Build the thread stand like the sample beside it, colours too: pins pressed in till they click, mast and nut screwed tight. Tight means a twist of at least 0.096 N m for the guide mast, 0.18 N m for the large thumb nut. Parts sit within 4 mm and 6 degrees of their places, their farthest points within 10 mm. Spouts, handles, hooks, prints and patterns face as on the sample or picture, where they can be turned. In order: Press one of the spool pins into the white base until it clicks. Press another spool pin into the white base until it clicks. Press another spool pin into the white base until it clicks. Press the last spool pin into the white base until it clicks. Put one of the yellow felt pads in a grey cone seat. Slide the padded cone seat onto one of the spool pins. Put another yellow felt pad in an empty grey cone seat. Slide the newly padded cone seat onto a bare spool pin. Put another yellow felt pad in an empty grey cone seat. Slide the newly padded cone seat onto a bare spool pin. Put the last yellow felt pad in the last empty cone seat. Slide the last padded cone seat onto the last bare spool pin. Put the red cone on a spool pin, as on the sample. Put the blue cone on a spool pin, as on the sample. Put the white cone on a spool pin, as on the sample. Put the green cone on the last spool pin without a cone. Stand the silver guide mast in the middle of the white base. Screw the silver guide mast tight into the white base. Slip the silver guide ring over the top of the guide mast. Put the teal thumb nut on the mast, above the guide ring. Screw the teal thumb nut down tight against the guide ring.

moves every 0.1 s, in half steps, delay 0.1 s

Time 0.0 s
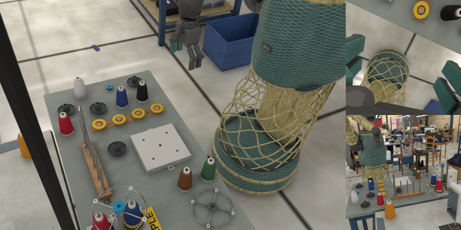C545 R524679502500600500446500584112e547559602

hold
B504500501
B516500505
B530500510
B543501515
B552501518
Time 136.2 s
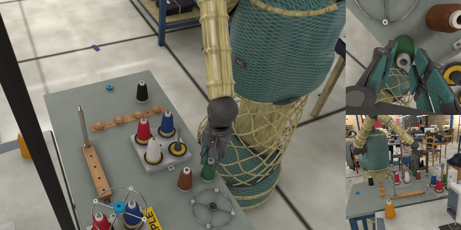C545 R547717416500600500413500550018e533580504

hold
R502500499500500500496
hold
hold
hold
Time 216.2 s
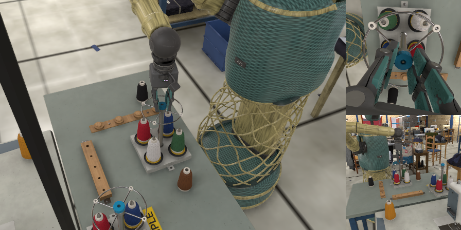C545 R504682445499600500400499501026e467604557

R502498503498608501500e528456502
R502498503500608500500
R502498503500608500500e536450496
R503498500501608502500e536452496
R501498502500608500500
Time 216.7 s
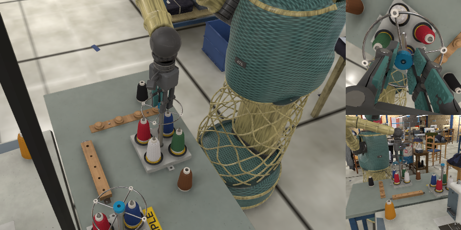C545 R504682445499600500447500585026e475591557

R501498502500608500500e547446493
R503498500500608500500e547450490
R503498500500608500500e552448490
R501498502500604500500e556448489
R503498500500588500500e550456491
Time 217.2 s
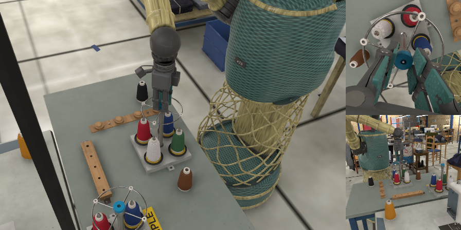C545 R504682445499600500542500591026e488578555

R503498500500566500500
R501498502500536500500
hold
R503498500501502502500
hold
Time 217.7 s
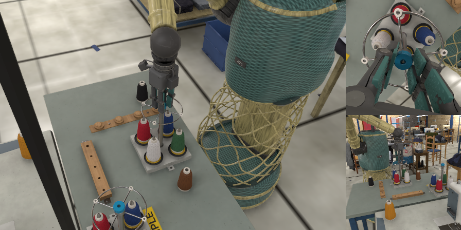C545 R504682446499600500568501573026e494573553

hold
R501498502500498500511
hold
hold
hold
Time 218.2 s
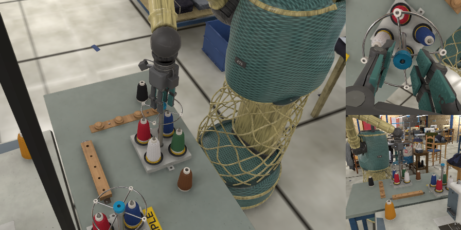C545 R504682446499600500568501573037e494573553

R502500499500496500500e493506500
R502500499500476500500e481516504
R500500500500450500500
R500500500500424500500e455538510
R500500500500404500500e444548511
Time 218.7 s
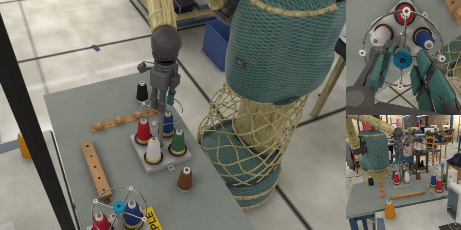C545 R505682446499600500539501592037e488578555

R498502501502396499500e445554510
R498500501503394500500e449554507
R502500499500394500500
R502500499500394500500e459548505
R501502502502392499500e461552504
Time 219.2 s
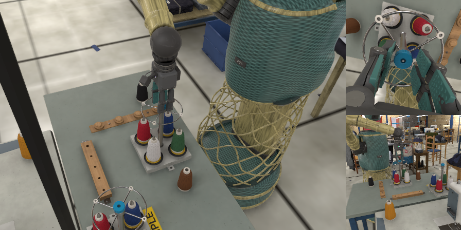C545 R504682446499600500444499583037e475592557

R501500502502392499500e464550501
R500500500500394500500e467548502
R502500499500394500500e470546499
R502502499500394500500e473544497
R500500500500394500500e476544498
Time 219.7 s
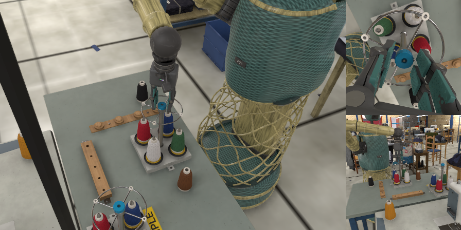C545 R504682446499600500400499497037e466605557

R500500500502394499500
R503500500502394499500e481540494
R502500499501394502500e479542495
R500502500500392500500
R500502500500392500500e483538497
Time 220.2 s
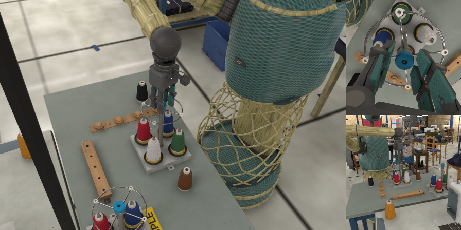C545 R504682446499600500448500414037e461615557

R501500502500394500500
R500500500502394499500e486536495
R500500500502394499500e486538495
R502502499500394500500e488536494
R502500499500392500500e489532495
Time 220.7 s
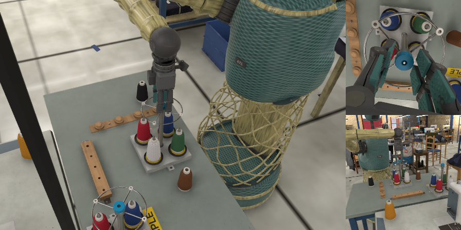C545 R504682446499600500544501410037e457625556

R503500500500394500500e491532494
R500500500500398500500
R500500500502414499500e494524495
R502498499502434499500
R502502499500464500500
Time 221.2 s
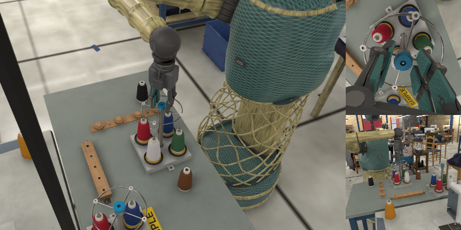C545 R504682446499600500596501474037e455632554

hold
R501498502500498500500
R500498500500500500463
hold
R502500499
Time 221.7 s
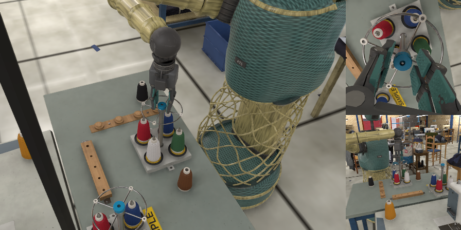C545 R504682446499600500598501479028e455632555

hold
R502500499500504500500
R502500499500524500500e500500500
R502500499500550500500
R500500500500576500500e505480504
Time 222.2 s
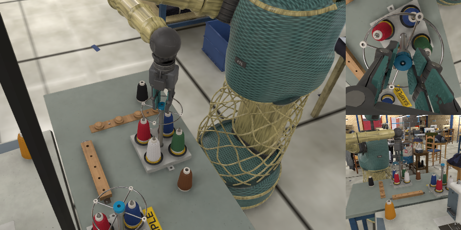C545 R504682446499600500592501461027e455631555

R500500500498596501500e508474504
R500500500500604503500e508472504
R500500500501606502500
R500500500500608500500e512466503
R501500502500608500500e512468503
